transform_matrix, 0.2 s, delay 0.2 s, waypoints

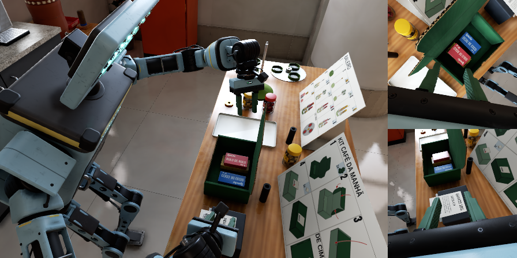R 540 -215 195, 22 77 -59, 98 -20 11, 45. L 592 194 245, 16 -33 -93, -91 -42 0, 46. Base. Camera 518 -577 856, -11 72 -68, 99 16 1
right matrix: 0.034 0.975 0.220 0.540 0.602 -0.195 0.774 -0.215 0.798 0.106 -0.593 0.195; gripper: 0.045
left matrix: 0.394 -0.906 0.157 0.592 -0.842 -0.424 -0.333 0.194 0.368 -0.001 -0.930 0.245; gripper: 0.046
base: 0.000 0.000 0.000

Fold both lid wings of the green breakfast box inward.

right matrix: 0.079 0.990 0.113 0.596 0.777 -0.133 0.616 -0.153 0.625 0.039 -0.780 0.215
left matrix: 0.140 -0.989 0.049 0.621 -0.922 -0.149 -0.359 0.236 0.362 0.005 -0.932 0.253
